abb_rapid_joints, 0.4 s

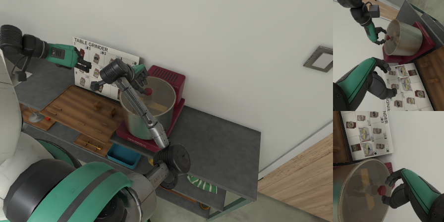R joints 55 15 -49 116 15 -107 8, 483 -33 318, 31 -42 -85, 82 57 2, 35, tips 14 22 124, 24 71 125, 6 73 126, -10 42 56, -22 41 51. L joints 88 91 -70 142 80 -55 -20, 404 226 359, 52 24 -82, -42 91 0, 56, tips 15 -11 125, 23 -82 125, 6 -82 125, -10 -40 66, -22 -39 60. Torso joints 335. Base. Camera 39 -325 833, 58 23 -78, 46 -89 8
T_ROB_R: MoveAbsJ [55.0,15.1,-48.7,116.0,14.6,-106.7,8.2], vmax, fine, tool0;
T_ROB_R: g_MoveTo 34.6;
T_ROB_R: Set_thumb [14.4,22.3,124.3];
T_ROB_R: Set_index [24.0,71.3,125.3];
T_ROB_R: Set_middle [5.9,72.6,126.0];
T_ROB_R: Set_ring [-10.4,42.3,56.0];
T_ROB_R: Set_little [-22.1,41.5,50.9];
T_ROB_L: MoveAbsJ [88.4,91.0,-70.2,141.6,80.4,-55.0,-20.0], vmax, fine, tool0;
T_ROB_L: g_MoveTo 55.9;
T_ROB_L: Set_thumb [15.0,-11.1,124.6];
T_ROB_L: Set_index [23.4,-81.8,125.5];
T_ROB_L: Set_middle [6.3,-82.3,125.2];
T_ROB_L: Set_ring [-9.8,-40.2,65.8];
T_ROB_L: Set_little [-21.5,-38.7,59.7];
Set_torso [334.9];
Set_base [0.0,0.0,0.0];

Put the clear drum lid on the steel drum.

T_ROB_R: MoveAbsJ [67.7,21.8,-51.2,125.7,31.1,-115.8,18.8], vmax, fine, tool0;
T_ROB_R: g_MoveTo 49.6;
T_ROB_R: Set_thumb [14.4,14.5,124.3];
T_ROB_R: Set_index [24.0,78.7,125.4];
T_ROB_R: Set_middle [5.9,79.6,125.0];
T_ROB_R: Set_ring [-10.4,40.3,62.0];
T_ROB_R: Set_little [-21.0,38.3,56.6];
T_ROB_L: MoveAbsJ [88.3,90.9,-70.3,141.6,80.1,-54.9,-19.9], vmax, fine, tool0;
T_ROB_L: g_MoveTo 56.3;
T_ROB_L: Set_thumb [14.8,-11.2,124.6];
T_ROB_L: Set_index [23.4,-81.7,125.5];
T_ROB_L: Set_middle [6.3,-82.4,125.2];
T_ROB_L: Set_ring [-9.9,-40.7,65.7];
T_ROB_L: Set_little [-21.3,-38.6,59.7];
Set_torso [336.1];
